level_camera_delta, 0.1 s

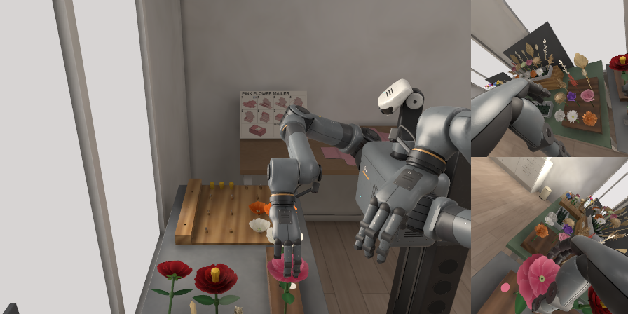R 131 652 787, -1 100 0, -1 0 -100, 75, tips 17 2 124, 28 93 125, 6 94 125, -13 40 64. L 274 438 599, 0 100 0, 80 1 60, 96, tips 17 13 122, 29 -106 123, 6 -107 125, -18 -107 121. Base. Camera 910, 0 42 91, 100 1 0

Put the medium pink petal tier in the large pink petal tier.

R501502500500500500485t500504500i500498500m500499500r500500500 L500500500 B500500500
